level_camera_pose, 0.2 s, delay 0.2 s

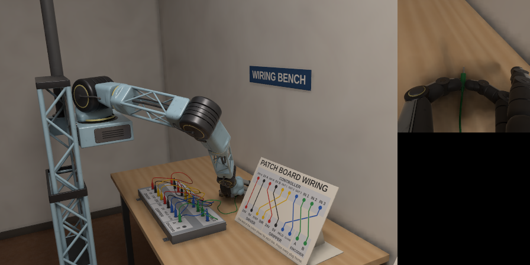R 151 755 1689, 21 68 71, 98 -15 -14, 5, tips 0 -16 157, 30 109 170, 0 12 159, -30 118 163. Base. Camera 765, -1 24 97, 100 5 0
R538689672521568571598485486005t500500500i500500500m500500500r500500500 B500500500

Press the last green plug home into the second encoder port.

R538680673520568571598486486000t500509495i500491505m500487493r500485509
